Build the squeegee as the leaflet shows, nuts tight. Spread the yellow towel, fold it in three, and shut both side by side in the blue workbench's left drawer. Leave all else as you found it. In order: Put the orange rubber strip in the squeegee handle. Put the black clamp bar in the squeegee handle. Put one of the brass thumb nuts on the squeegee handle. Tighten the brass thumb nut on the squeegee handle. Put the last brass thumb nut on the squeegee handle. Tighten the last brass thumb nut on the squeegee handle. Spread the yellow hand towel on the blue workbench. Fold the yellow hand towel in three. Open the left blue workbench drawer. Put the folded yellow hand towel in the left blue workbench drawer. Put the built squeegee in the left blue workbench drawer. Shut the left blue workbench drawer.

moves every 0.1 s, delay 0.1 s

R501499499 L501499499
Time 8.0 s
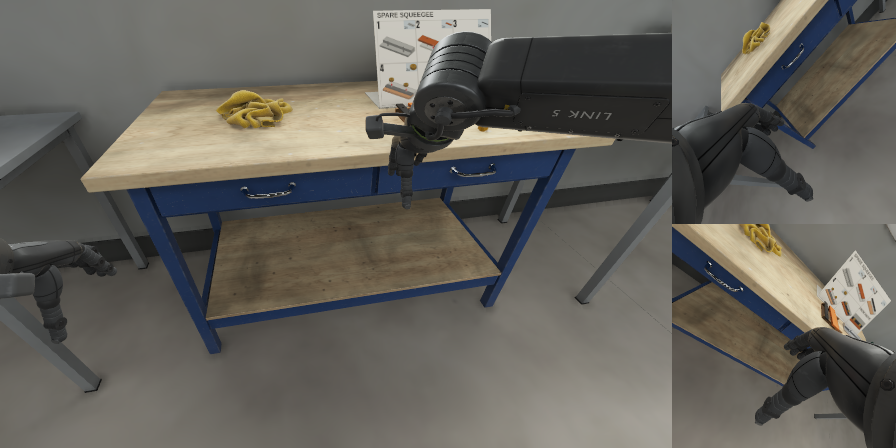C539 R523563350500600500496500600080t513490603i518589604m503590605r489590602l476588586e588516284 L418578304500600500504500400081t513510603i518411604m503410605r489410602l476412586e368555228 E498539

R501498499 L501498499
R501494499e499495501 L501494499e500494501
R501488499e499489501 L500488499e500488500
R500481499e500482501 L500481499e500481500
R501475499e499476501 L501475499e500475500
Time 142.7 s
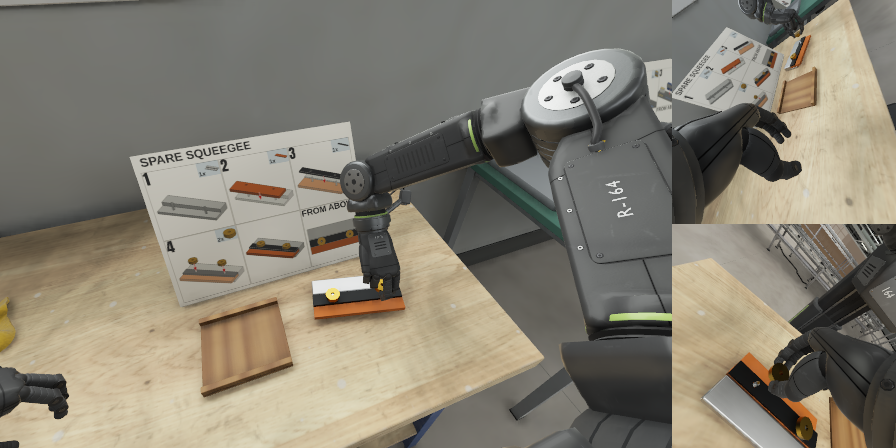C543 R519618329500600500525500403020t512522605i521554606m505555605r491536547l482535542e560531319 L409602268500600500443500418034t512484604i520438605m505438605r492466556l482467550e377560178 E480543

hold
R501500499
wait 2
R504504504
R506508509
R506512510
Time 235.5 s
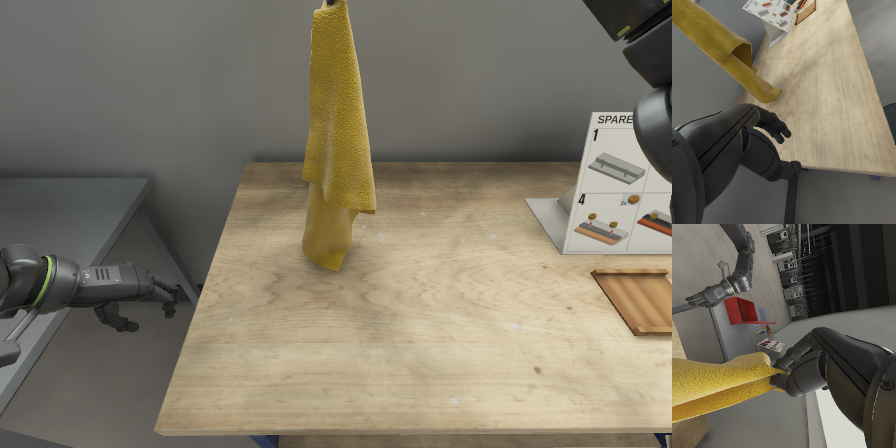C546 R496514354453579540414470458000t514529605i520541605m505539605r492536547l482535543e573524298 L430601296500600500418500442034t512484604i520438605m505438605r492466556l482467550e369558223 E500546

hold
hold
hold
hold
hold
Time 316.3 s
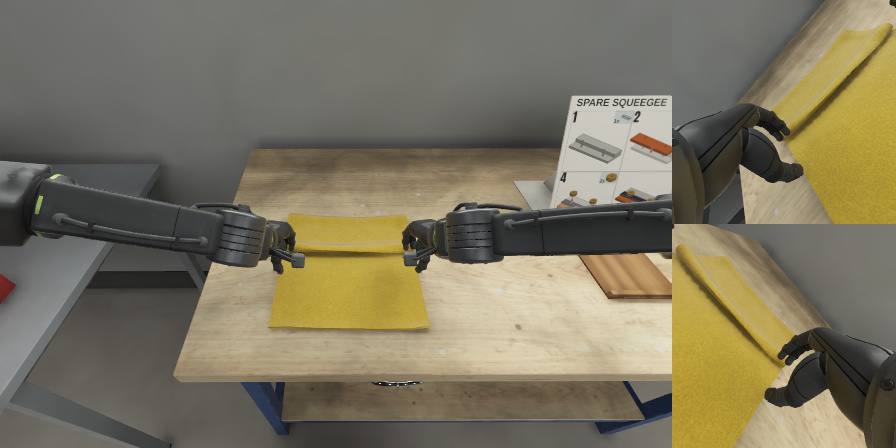C546 R535617337499600504484496599041t513512604i520566605m505567605r492533556l482532550e605544283 L471617336501600504485504401042t512488605i520434605m506433605r491467555l482467550e401541290 E500546

R504504452498496500500 L496503453
R502503468 L497502469499502501500
R501501483
hold
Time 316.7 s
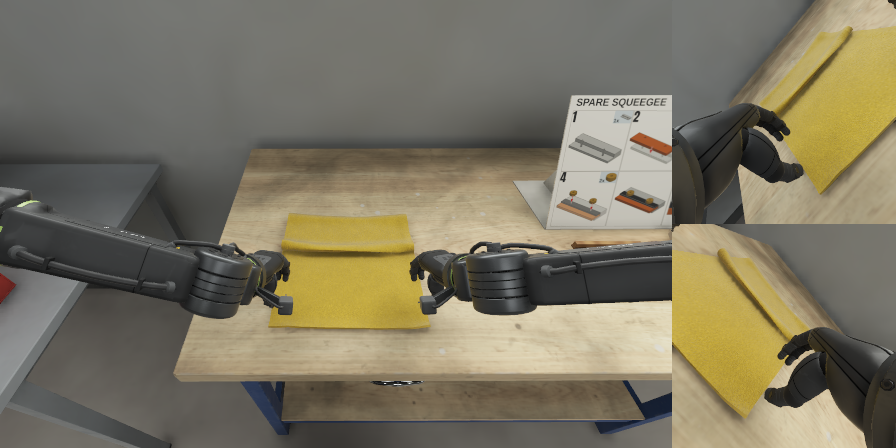C546 R537618318499600503479497598042t513512604i520566605m505567605r492533556l482532550e611546276 L470618318501600503481503402042t512488605i520434605m506433605r491467555l482467550e396542287 E500546

hold
hold
hold
hold
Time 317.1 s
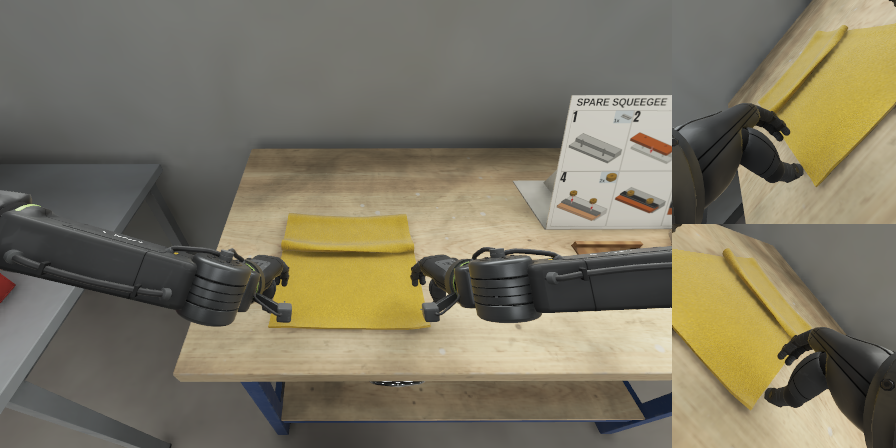C546 R537618317499600502478498598042t513512604i520566605m505567605r492533556l482532550e611546276 L470618316500600502481502402042t512488605i520434605m506433605r491467555l482467550e396542287 E500546

hold
R500500499
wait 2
R497509498 L502509498500501500500
R494517496 L505517497
R493522496500501500500 L506522496
R494522496e495521508 L505522497
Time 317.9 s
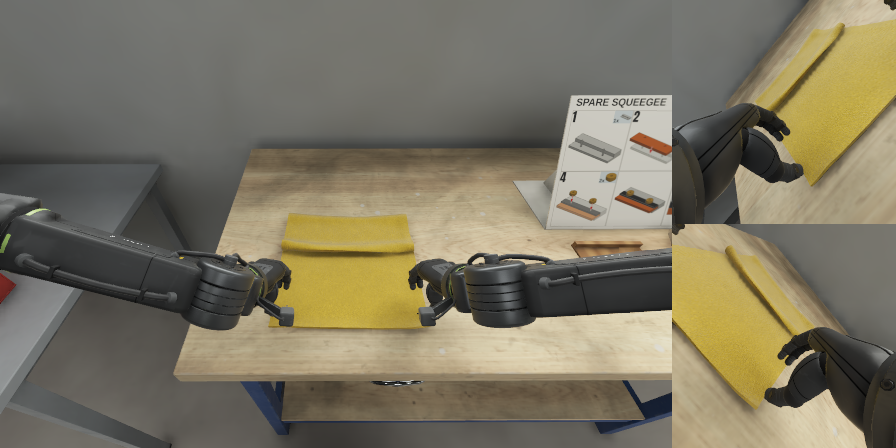C546 R536621316499600502478498598042t513512604i520566605m505567605r492533556l482532550e610547277 L471621316500600502480502402042t512488605i520434605m506433605r491467555l482467550e397544288 E500546

R496519496e496520505 L503519498e505512506
R498516497 L501516498e504510504
R499514498 L501514498e504507504
R499513499 L500514498
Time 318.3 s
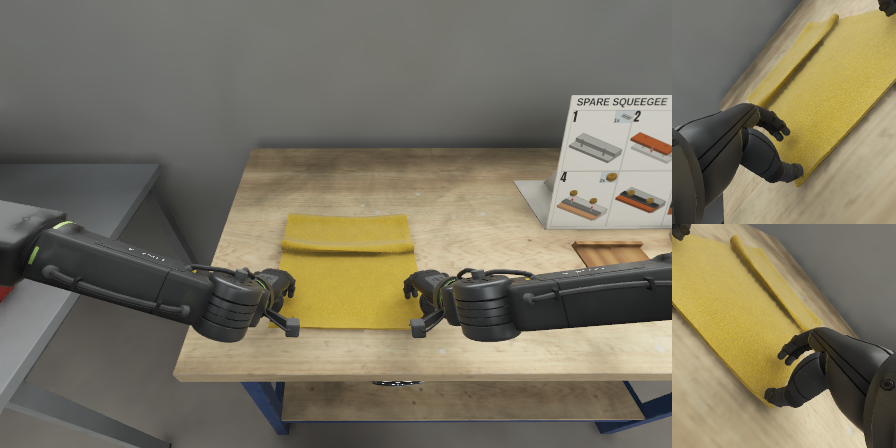C546 R535628315499600502479498598042t513512604i520566605m505567605r492533556l482532550e609553279 L472628315500600502480502402042t512488605i520434605m506433605r491467555l482467550e399549290 E500546

R499509499 L500510499
hold
R500503499
hold
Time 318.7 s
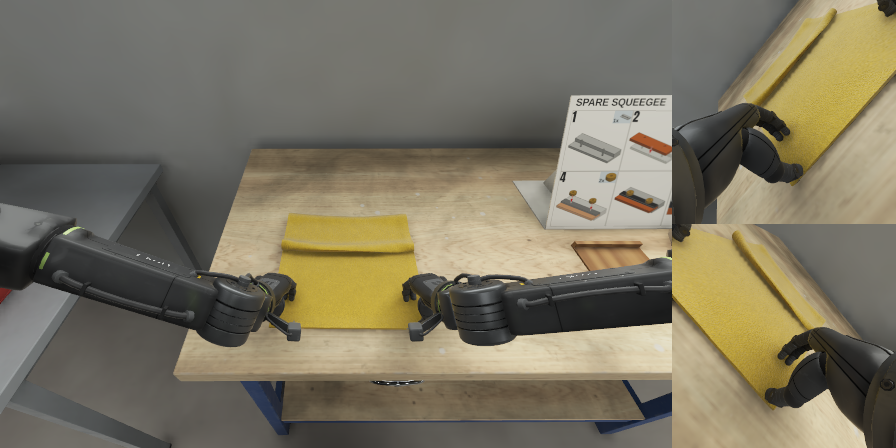C546 R535630316499600502479498598042t512512604i520566605m505567605r492533556l482532550e608555280 L472630316500600502480502402042t512488604i520433605m505433605r491467555l482467550e400551291 E500546

Rm500500501
Ri499500500
Rt501505500i500495500m500496500 Lt500494500i500505500m500505500
Rm500495500
Lm500505500
Ri500495500m500495500 Li500505500m500505500
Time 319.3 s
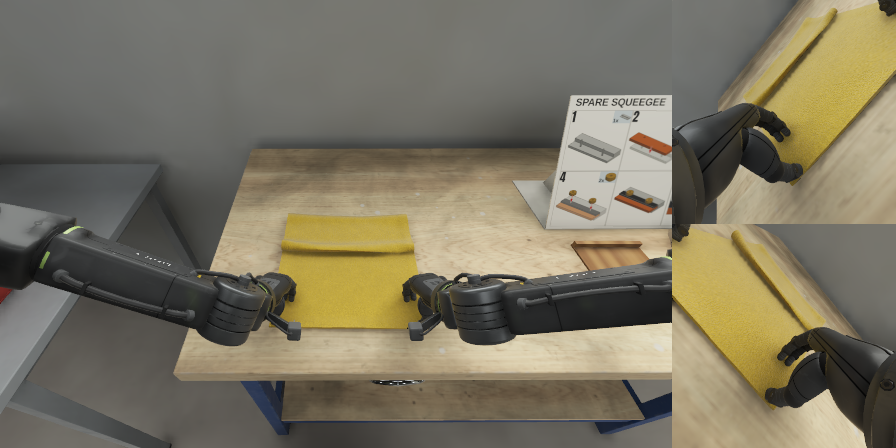C546 R535630316499600502479498598039t512513604i520564605m505564605r492533556l482532550e608555280 L472630316500600502480502402038t512487605i520436605m505436605r491467555l482467550e400550292 E500546

Rt500505500i500495500m500495500 Lt501495500m500505500
Rt500501500i500495500 Li500504500m500505500
Rt501500500i500495500m500496500 Lt501495500i500505500m500505500
Ri500495500m500496500 Lt501494500m500505500
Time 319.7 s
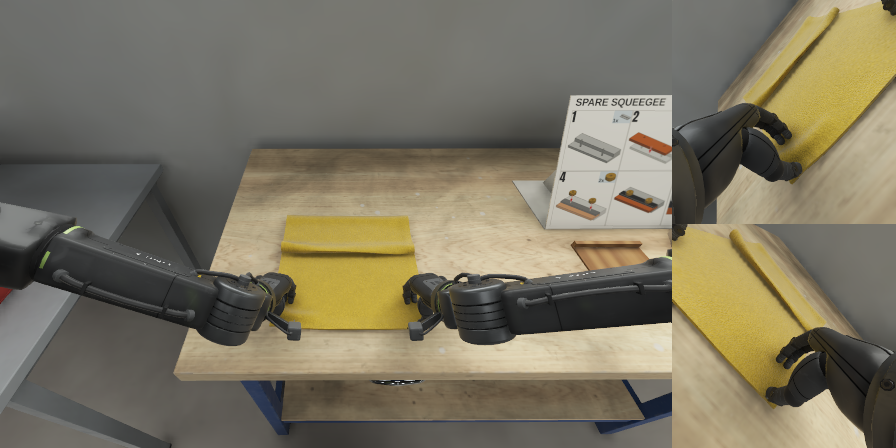C546 R535630316499600502479498598033t512514604i520559605m505559605r492533556l482532550e608555280 L472630316500600502480502402032t512485605i520441605m506441605r491467555l482467550e400550292 E500546

Ri500495500m500496500 Li500505500m500505500
Ri499494500m500496500 Lt501494500i500505500m500505500
Ri499494499m500496500 Lt501493500i500505500m500505500
Ri499493499m500496500 Li500505500m500505500
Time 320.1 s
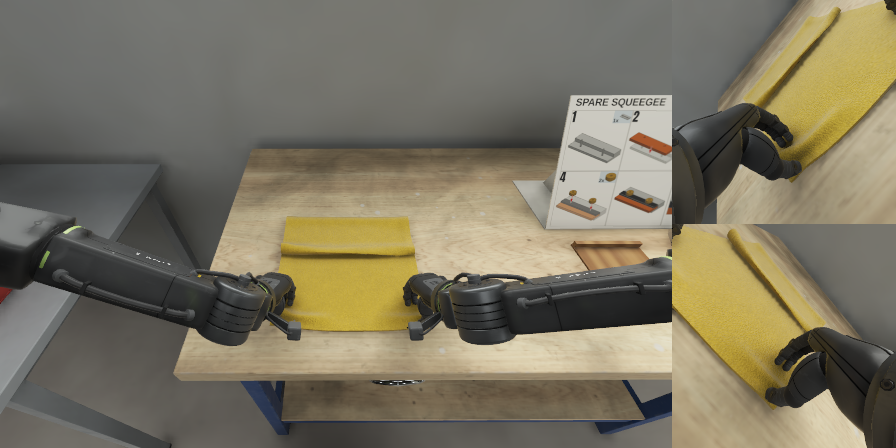C546 R535630316499600502479498598030t512513604i520555606m505556605r492533556l482532550e608555280 L472630316500600502480502402025t512483605i520445605m506446605r491467555l482467550e400550292 E500546

Rm500496500 Lt500492500i500506500m500506500
Ri500495500m500496500 Lt500492500i499506500m499506500
Ri500495500m500496500 Lt500491500i499506500m499506500
Ri500495500m500496500 Lt501491499i499507499m500506499
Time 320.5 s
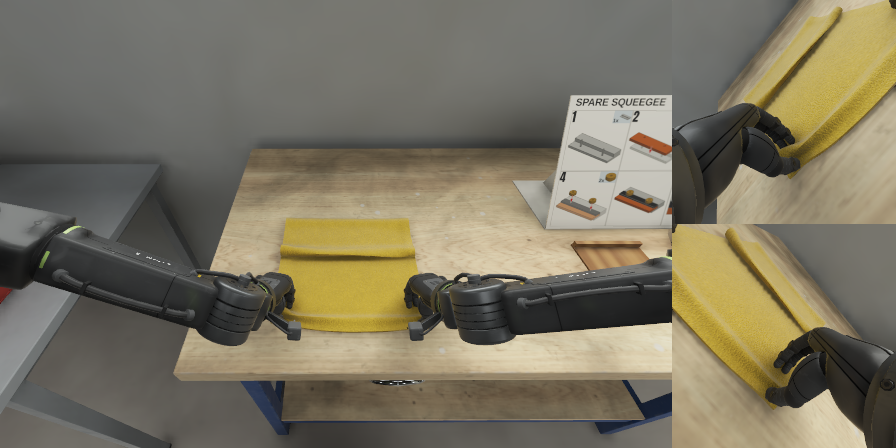C546 R535630316499600502479498598025t512513604i520550605m505551605r492533556l482532550e608555280 L472630316500600502480502402015t512479605i520451606m506451606r491467555l482467550e400550292 E500546

Ri500494499m500496500 Lt501490499i500507499m500506499
Ri499493499m500496500 Lt501495499i500507499m500506500
Ri499494499m500495500 Li500507499m500506500
Ri499494499 Li499506498
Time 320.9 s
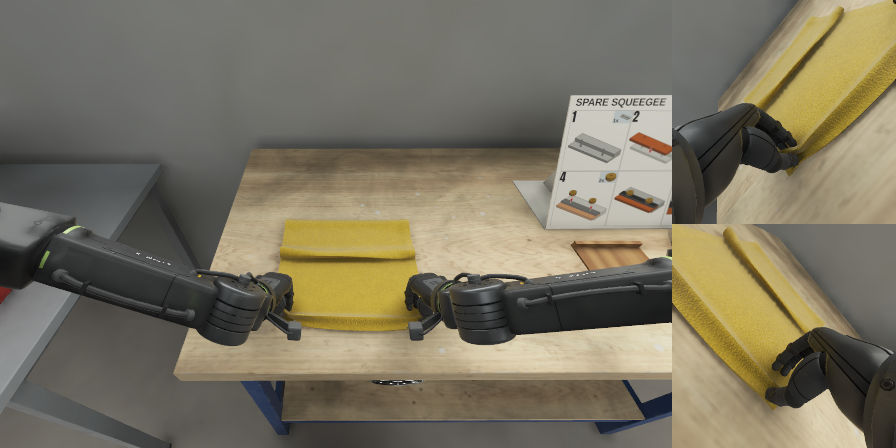C546 R535630316499600502479498598021t512513604i521545606m505547605r492533556l482532550e608555280 L472630316500600502480502402006t512475606i521456606m506456606r491467555l482467550e400550292 E500546

Rm500495500 Lt502482495i497507497m499507496r500499499
Ri500495498m500495500 Lt503469488i495511495m498512492r500500498l500500498
Ri500496499m500495500 Lt505461481i494514493m497516489r500500497
Rt501505500i499500500m499500500
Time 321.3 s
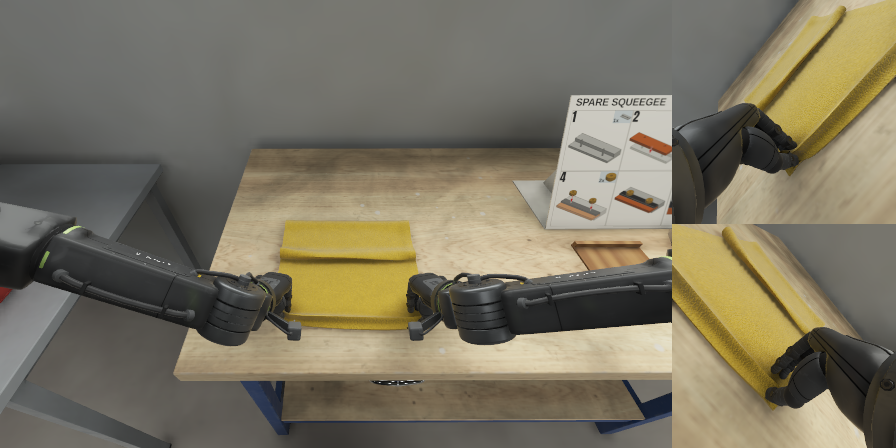C546 R535630316499600502479498598016t512513604i520540605m505542605r492533556l482532550e608555280 L472630316500600502480502402002t512474605i520461605m506459606r492466555l482467549e400550291 E500546

Rt501517498i498496499m499495497r500501498l500501499 Lr500500498l501500498
Rt503530492i496490495m498489493r500500497l500500498 Lr500500498
Rt504536488i495486493m498485491 Lt505464482r500500498l501499498
Rt503530488i495487493m498487493r500500498l501500498 Lr500500498l500500498
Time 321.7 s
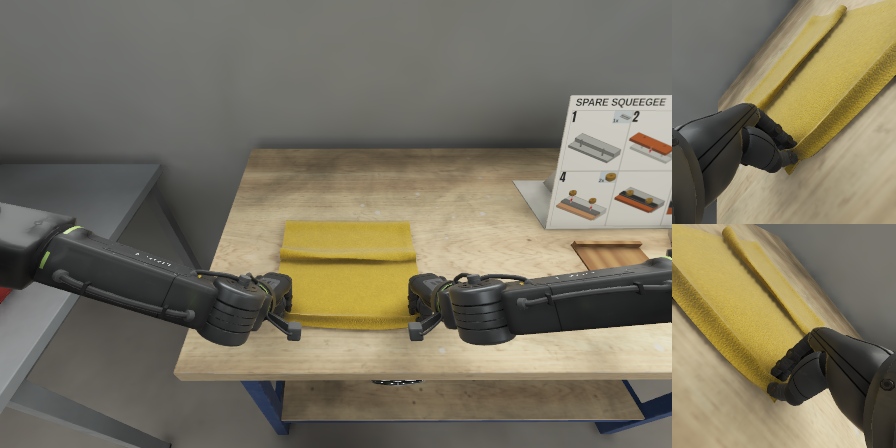C546 R535630316499600502479498598002t513522604i518537604m505537603r492534554l482533549e608555280 L472630316500600502480502402000t512472605i521460605m506459605r492467552l482467547e400550292 E500546

Rt503530488r500500498l501500498 Lr500500498
Rt503531487m498488493r500500498 Lt505463482r500500498l500500498
Rt503532487m498488492r500500498l500500498 Lr500499498
Rt503532486r500500498l500500498
Rt503533486r500500498 Li493515492m497517490r500499499l500499499
Rr500500498l500500498 Lr500499499
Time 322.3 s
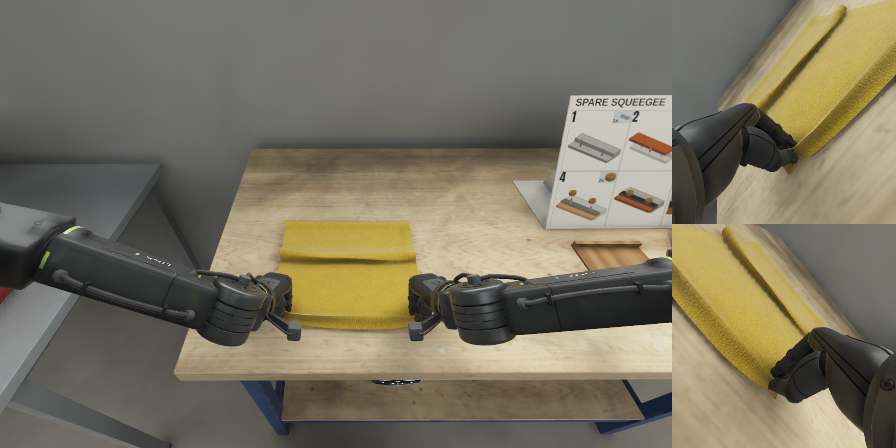C546 R535630316499600502479498598000t513523604i519537604m505535604r492533550l482533545e608555280 L472630316500600502480502402000t512471605i521460605m506458606r492466548l482466544e400550292 E500546

Rr500501498
Rl500501499 Lm497517489
Lr500499499
Rr499501499
Rl500501499
Lr499499500
Rr500501499
Rl500501500
Rr500501499
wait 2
R500495505 L499495505
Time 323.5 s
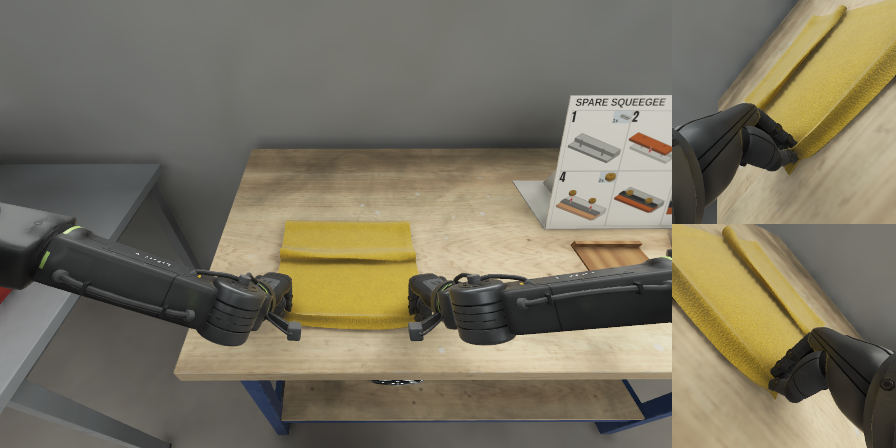C546 R535630316499600502479498598000t514523604i519537604m505536604r491536547l482535543e608555280 L472630316500600502480502402000t512471605i521460605m506458606r491464547l482465543e400550292 E500546

R500486510 L499486510
R500474519 L500475518
R500465523 L500465523e497474496
R500460527 L500461527e498470496
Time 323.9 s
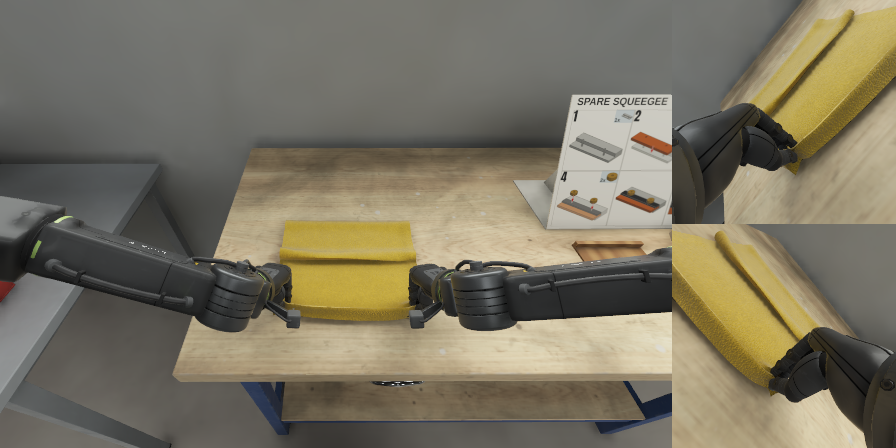C546 R535625319499600502479498598000t514524604i519537604m505536604r491536547l482535543e609553279 L472625319500600502480502402000t512471605i521460605m506458606r491464547l482465543e400548290 E500546

R500462529 L500463529e501472497
R500473522 L500474521e502480498
L500486512
hold
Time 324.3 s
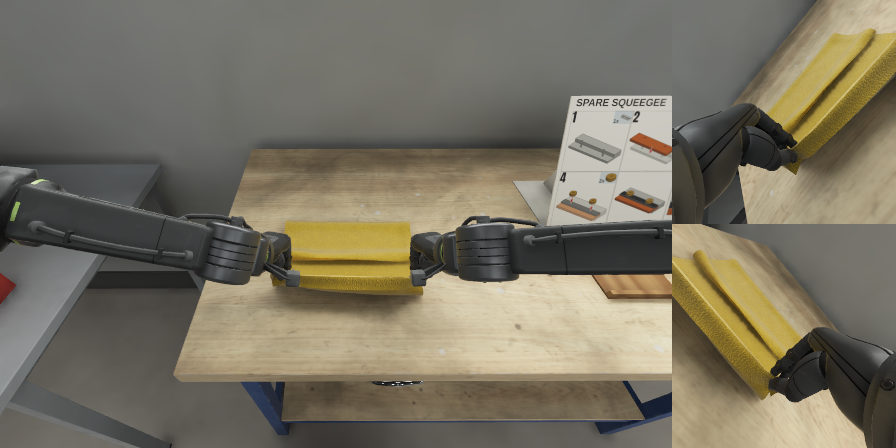C546 R535615328499600502479498598000t514524604i520537604m505536604r491536547l482535543e608546280 L472615328500600502480502402000t513471605i521459605m506458606r491464547l482465543e400539289 E500546

R500498500501500500500
hold
hold
hold
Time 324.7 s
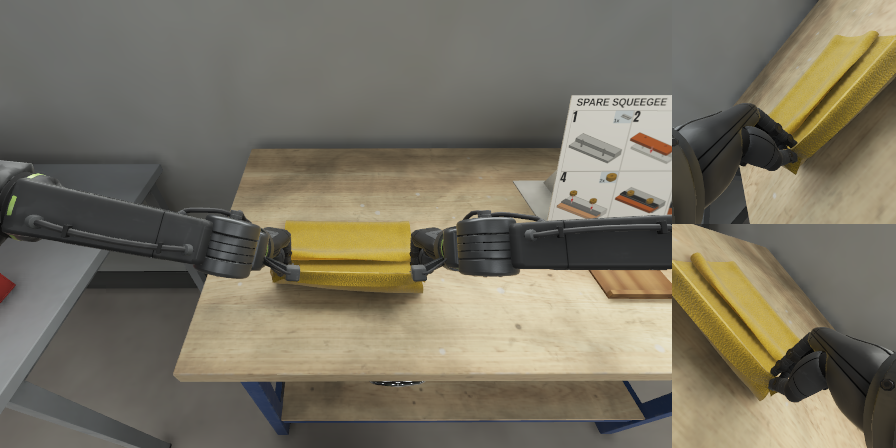C546 R535614329499600502479498598000t514524604i520537604m505536604r491536547l482535543e608545280 L472614328500600502480502402000t512471605i521459605m506458606r491464547l482465543e400538289 E500546

hold
hold
L499500499
hold
L499501500
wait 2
L500499499
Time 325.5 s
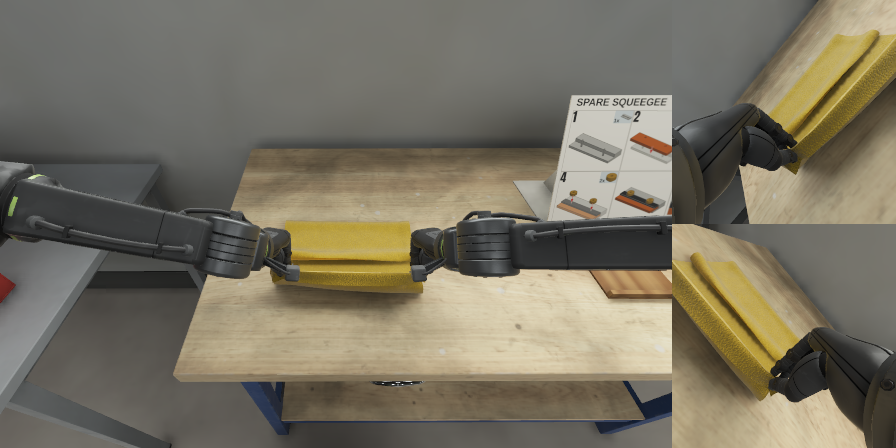C546 R535614329499600502479497598000t514524604i520537604m505536604r491536547l482535543e608545280 L472614329500600502480502402000t513471605i521459605m506458606r491464547l482465543e400538289 E500546

hold
R499497505 L500496504
R499493517 L500492515
R500491528e491491509 L499491526
R500494535 L499494534
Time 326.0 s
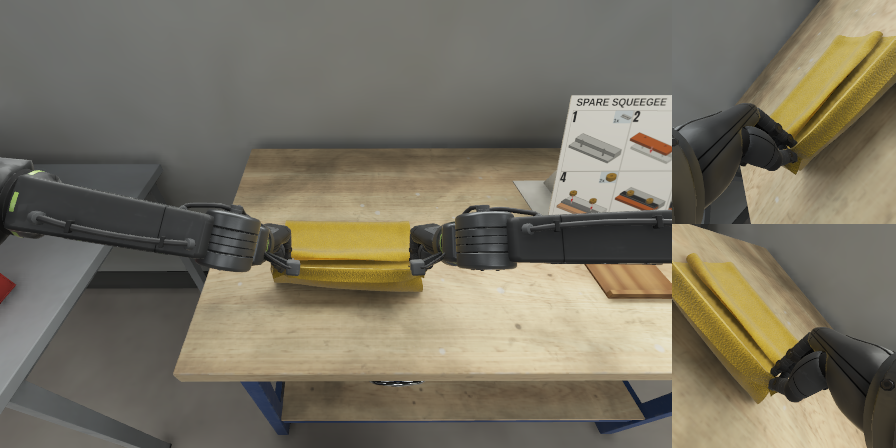C546 R535613332499600502479498598000t514524604i520537604m505536604r491536547l482535543e607545280 L472613332500600502480502402000t512471605i521459605m506458606r491464547l482465543e400538289 E500546

R500500537 L499500537
R500508538 L500508538
R500514537 L500514537e516508512
R500518535 L500518535
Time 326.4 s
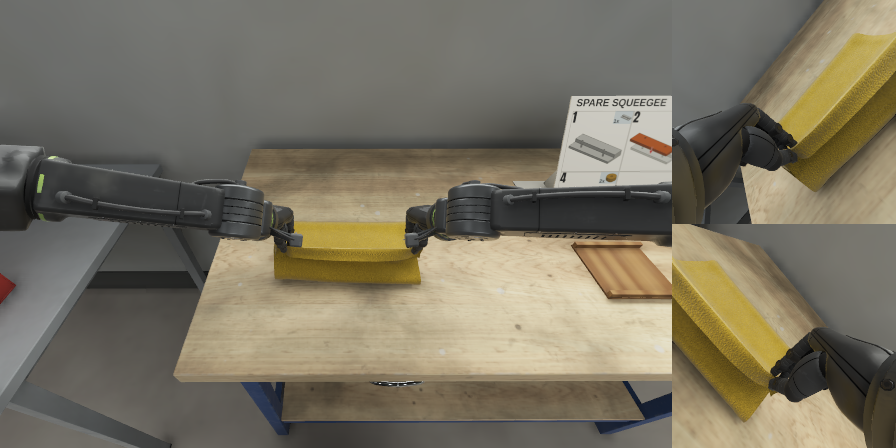C546 R535614344499600502479498598000t514524604i520537604m505536604r491536547l482535543e603543284 L472614344500600502480502402000t512471605i521459605m506458606r491464547l482465543e403538291 E500546

R500520531 L499520530
R500521525 L499521525
R499519519 L499520519
R500516513e489508509 L499517514
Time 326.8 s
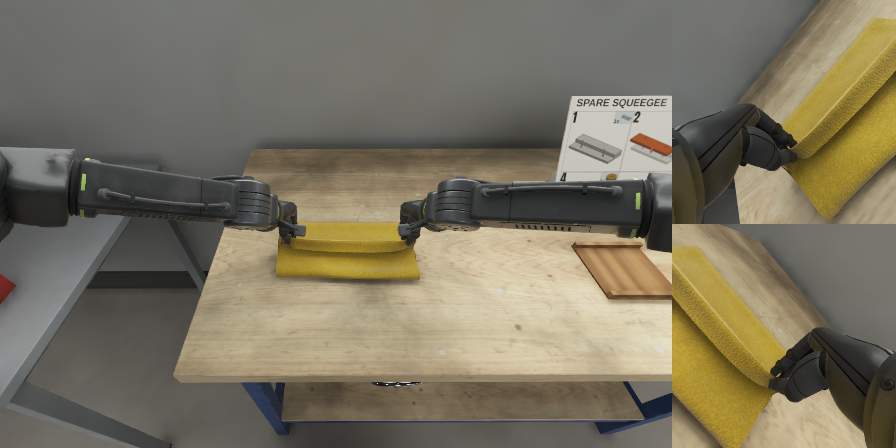C546 R535620353499600502479498598000t514524604i520537604m505536604r491536547l482535543e598547289 L472620353500600501480501402000t512471605i521459605m506458606r491464547l482465543e408542295 E500546

R500512508 L500512508
hold
hold
hold
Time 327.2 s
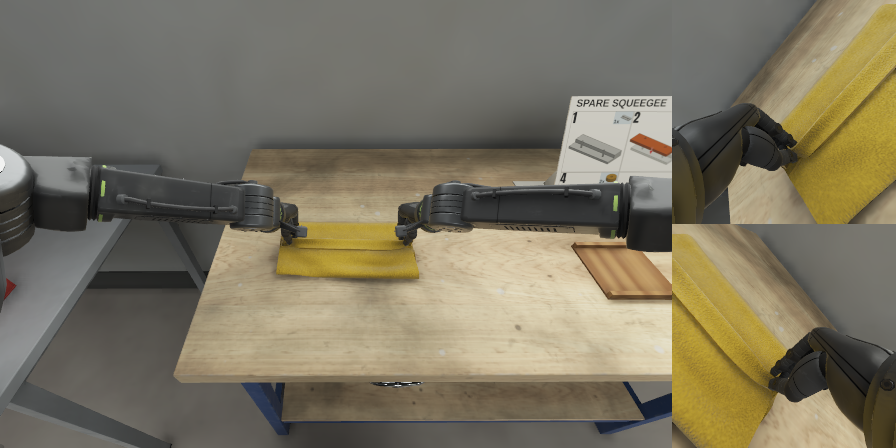C546 R535624357499600502479498598000t514524604i520537604m505536604r491536547l482535543e595549291 L472625357500600502480502402000t512471605i521459605m506458606r491464547l482465543e410545296 E500546

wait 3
R499499502t502529488i496490495m498491493r500500501 L499499502t504468484i494513494m498514491
R499498504t501515495i500505501m500505498r500500503l501499503 L499498504t502485494i498500499m499500497r500501503l500500501
R500497505t499498500i502520503m501523503r500498507l501498505 L500497505t500507499i499484501m500484499r501503505l501501505
R500496504t499490501i502522502m501523502r500499505 L500496504t500515499i500479500m500479500r500501504l501502506
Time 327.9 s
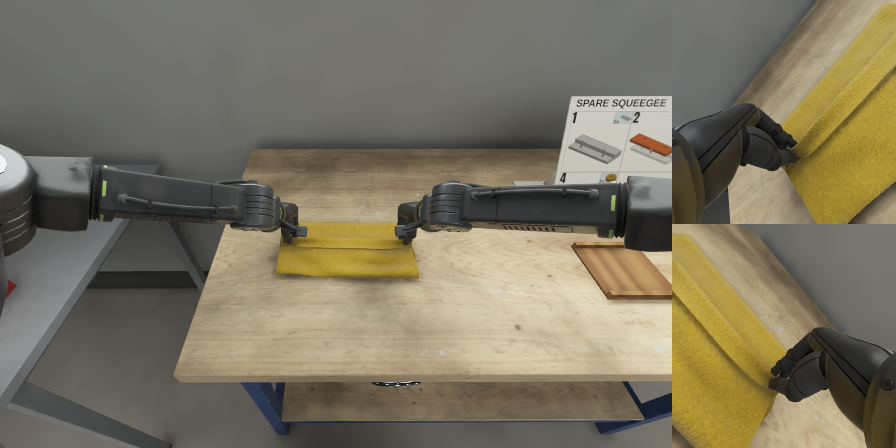C546 R535625358499600502479498598001t514525604i519539604m505538604r492536548l482535543e595549292 L472625357500600502480502402000t512471605i521459605m505457606r491464548l482465543e410545297 E500546

R500494500t498486502i500520500m499520501 L500494500t500517500i499479499m500481499
R500493496t499490501i499512499m499511499r500500502l500500501 L500493496i499486498m500489500r500500502l500501503
R500493491t500497500l500500501 L500493491t500504500i499495500m500497500
R500493488i500502500m500502500r500500502l500500501 L500494488r500500502
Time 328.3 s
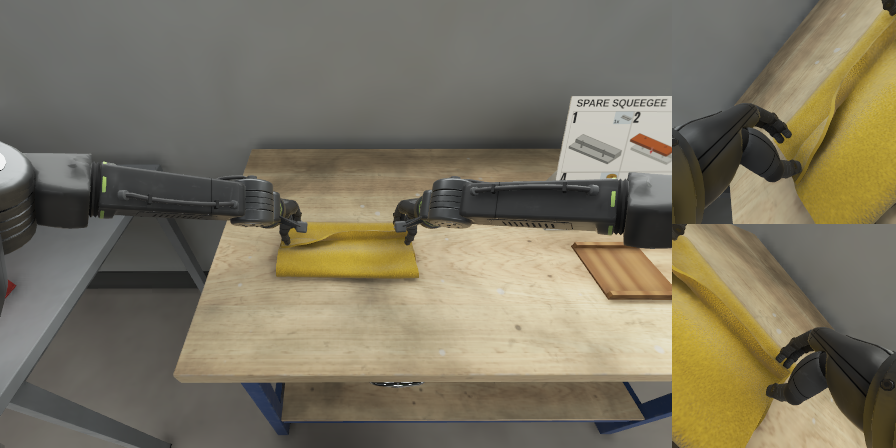C546 R535623359499600502479498598034t512515605i520562606m505562605r492534553l482533548e595549291 L472623358500600502480502402036t512485604i520437605m505436605r491466552l482467549e411545296 E500546

R499496487l500500501 L500497487m500501500r500500502e497497498
R499499488r500500501l500500501 L499500488t500499500e497498498
R500503491 L499503490e498501499
R500504493 L499504493r500500501e500501500
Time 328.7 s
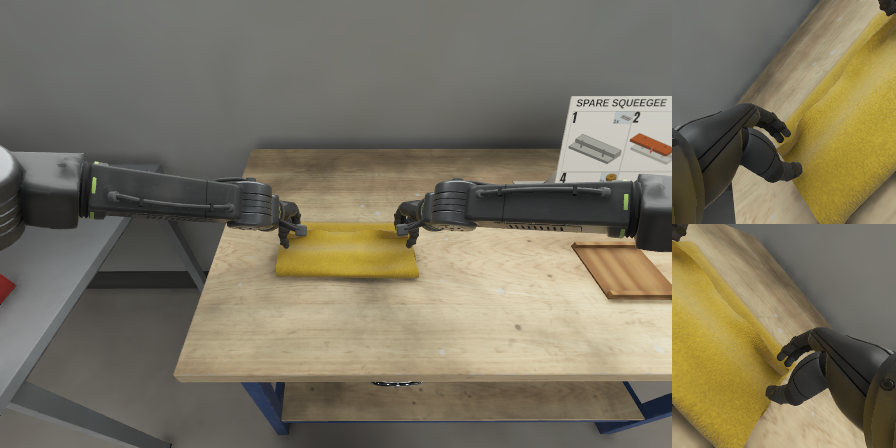C546 R535622355499600503479497598036t513515605i520564606m505564605r492534555l482533549e597548290 L472622355500600502480502402037t512486604i520436606m505436605r492466555l482467550e409543296 E500546

Le501503501
hold
hold
R500500499
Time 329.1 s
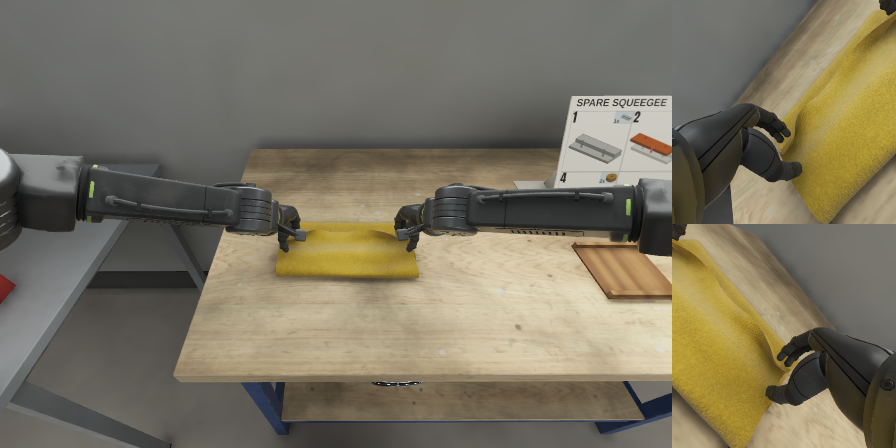C546 R535623354499600502479497598036t513515605i520564606m505564605r492534555l482533549e597549290 L472623353500600502480502402036t512485604i520436606m505436605r492466555l482467550e409544295 E500546

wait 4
L500499499
hold
hold
R500499500505500501500 L500499500505500499500
R500498503511500502500 L500498502511500497500
R500499507515500503500 L499499507515500496500
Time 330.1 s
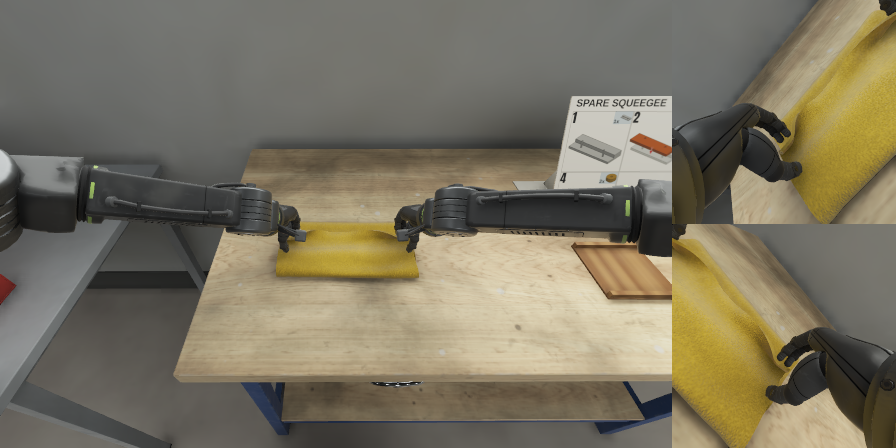C546 R535623354499600503479496598036t513515605i520564606m505564605r492534555l482533549e597549290 L472623353500600503480503402036t512485604i520436606m505436605r492466555l482467550e408544295 E500546

R500500512516500503500 L499500512517500496500
R501503517514500503500 L499503517515500497500
R501505521512500502500e497515502 L499505521512500497500e503515503
R500506524508500502500e490511507 L499506524e508510506
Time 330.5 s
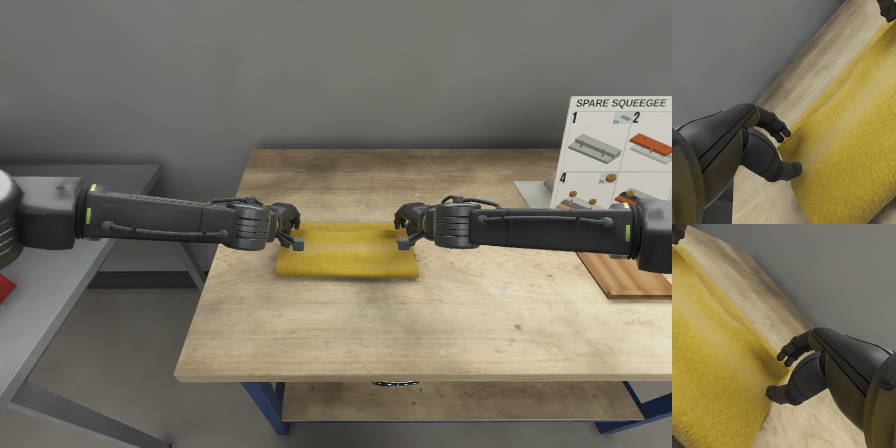C546 R535623357496598518479482596036t513515605i520564606m505564605r492534555l482533549e599554288 L472623357504598518480518404036t512485604i520436606m505436605r492466555l482467550e406550294 E500546

R500505526e487506510 L500505526504500499500
R500502526 L500502526
R500500526 L499500526
R500496525498500499500 L500496525498500501500
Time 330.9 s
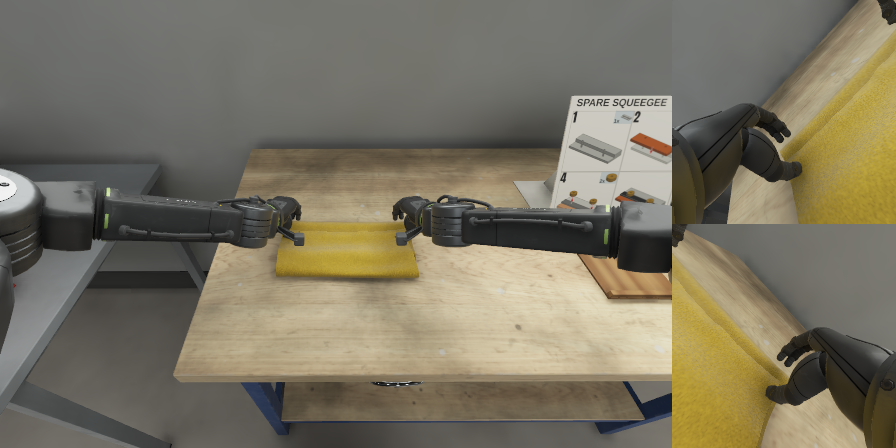C546 R535625367494596526480474594036t513515605i520564606m505564605r492534555l482533549e596557290 L472625366505596526480526406036t512485604i520436606m505436605r492466555l482467550e408553296 E500546

R499492522495500498500 L500492522494500501500
R499483517490500498500 L500483517490500502500
R499473510487500497500 L500473511487500503500e518472506
R499465500485500497500e482458508 L501465500486500503500
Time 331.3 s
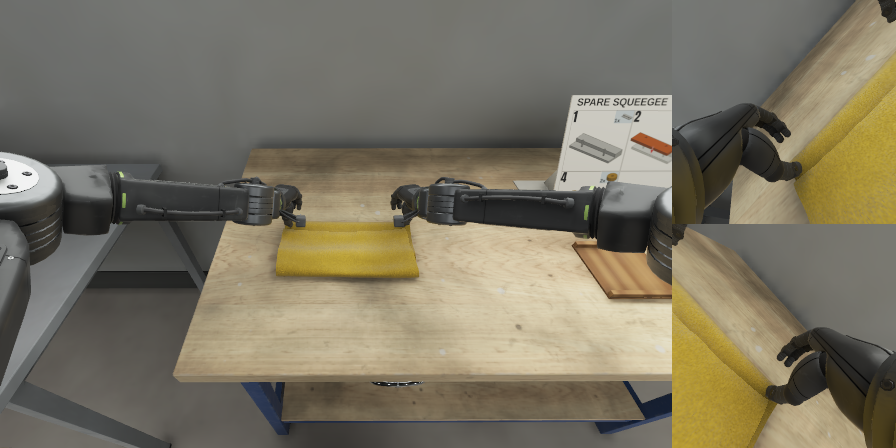C546 R535623374495598521479479596036t513515605i520564606m505564605r492534555l482533549e591553294 L471623374504598520480521404036t512485604i520436606m505436605r492466555l482467550e414549298 E500546

R499463491485500497500e487459503 L501463491486500503500
R499472490 L501472489489500502500
R499483492494500499500l500499501 L501484492
hold
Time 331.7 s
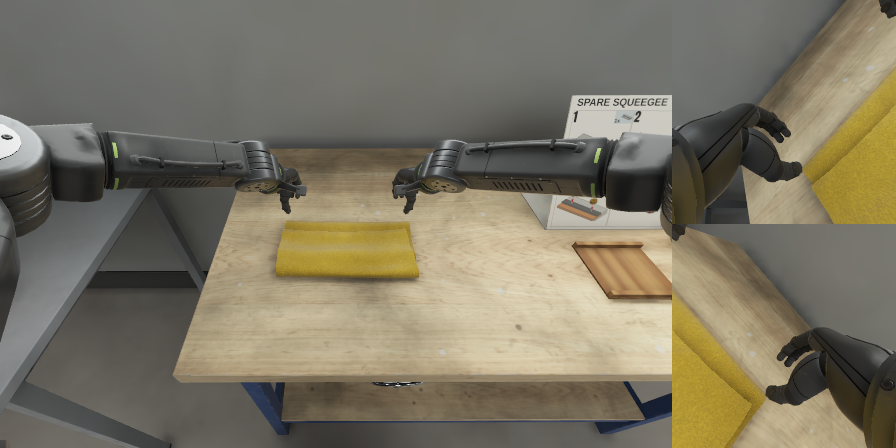C546 R535613373498600506479494598036t513515605i520564606m505564605r492534555l482533549e587540296 L471612373501600506480506402036t512485604i520436606m505436605r492466555l482467550e417539298 E500546

hold
hold
hold
B497500500
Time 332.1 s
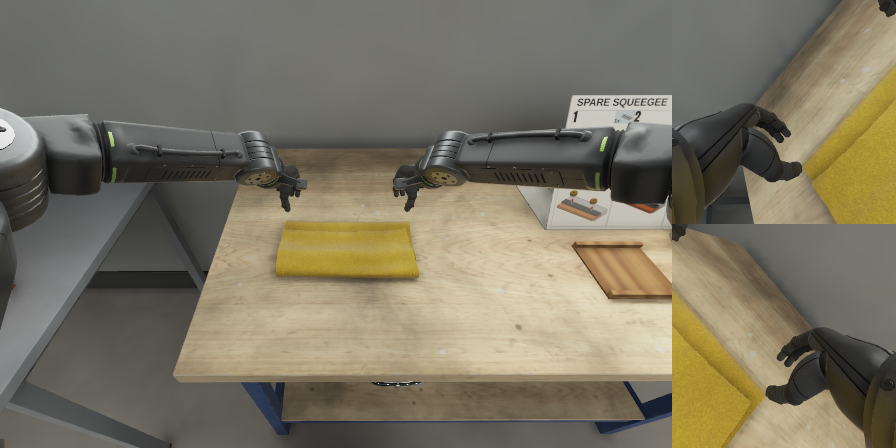C546 R535611373499600503479497598036t513515605i520564606m505564605r492534555l482532550e586539295 L472611372501600503480503402036t512485604i520436606m505436605r492466555l482467550e417538298 E500546

B488501500
B476503500
B463504500
B452505500
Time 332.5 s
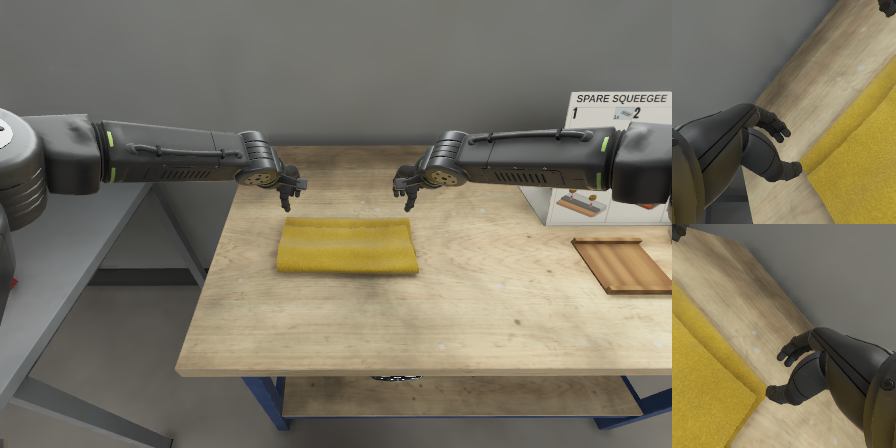C547 R534612371499600503479497598036t513515605i520564606m505564605r492534555l482532550e586538293 L472612371501600502480502402036t512485604i520436606m505436605r492466555l482467550e416538296 E500546

B444506500
B439507500
B437507500
B438507500
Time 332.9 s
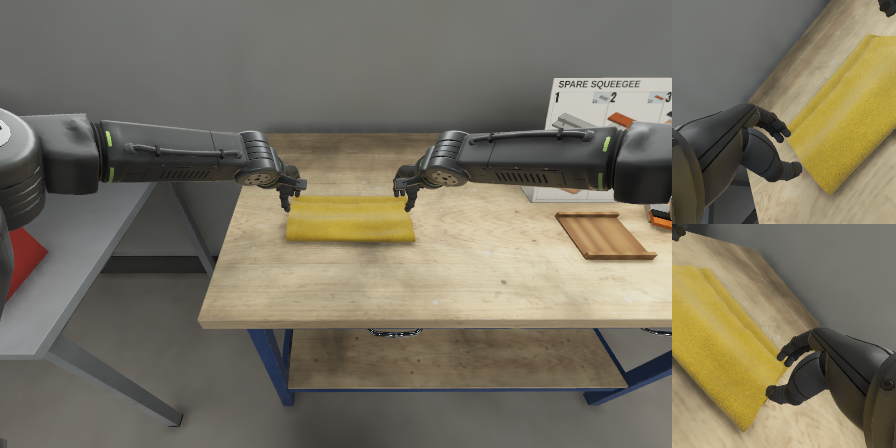C546 R535611372499600503479497598036t513515605i520564606m505564605r492534555l482532550e587539295 L472611372501600503480503402036t512485604i520436606m505436605r492466555l482467550e417538298 E500546

B441506500
B447505500
B456505500
B467504500
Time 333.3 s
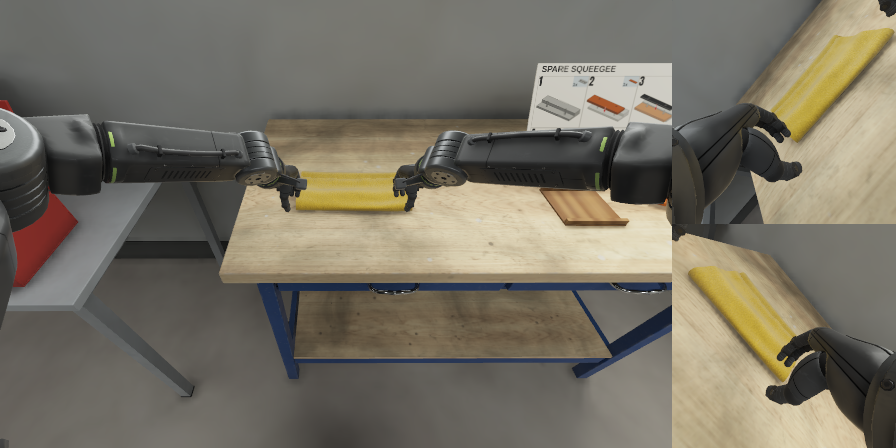C546 R535611373499600503479496598036t513515605i520564606m505564605r492534555l482532550e587539296 L472611373501600503480503402036t512485604i520436606m505436605r492466555l482467550e417539299 E500546

B480502500
hold
hold
hold
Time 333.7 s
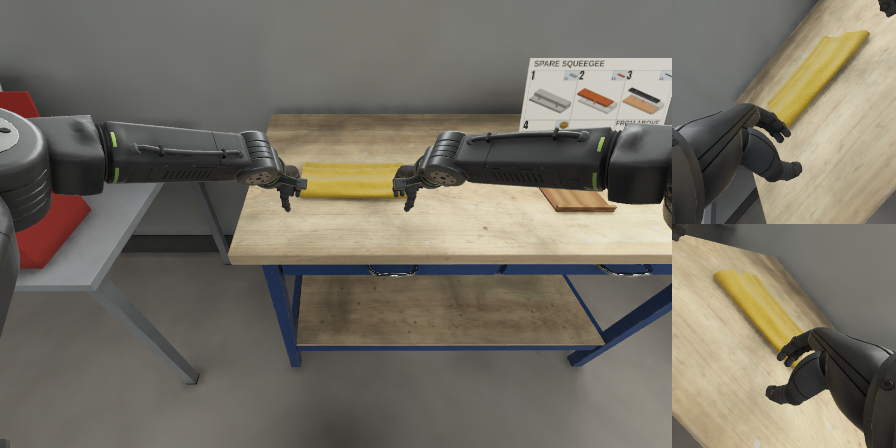C546 R535611374499600503479496598036t513515605i520564606m505564605r492534555l482532550e586539297 L472611373501600503480503402036t512485604i520436606m505436605r492466555l482467550e418539300 E500546

hold
hold
hold
hold
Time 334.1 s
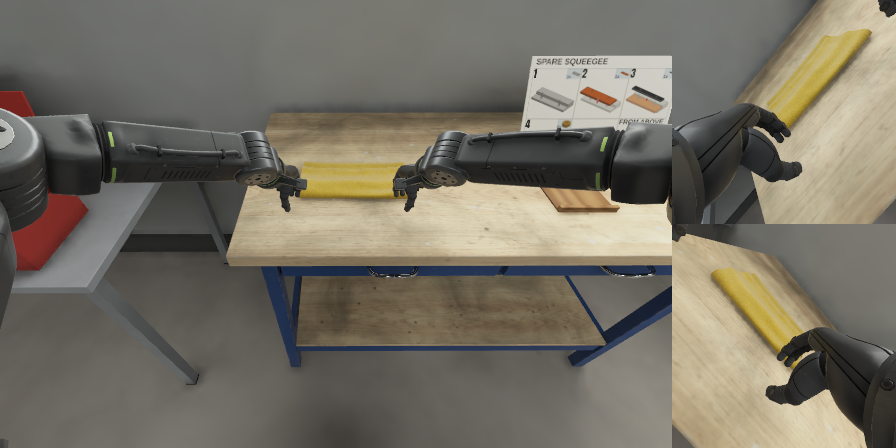C546 R535611372499600503479497598036t513515605i520564606m505564605r492534555l482532550e586539295 L472611372501600503480503402036t512485604i520436606m505436605r492466555l482467550e417538298 E500546

hold
hold
hold
hold
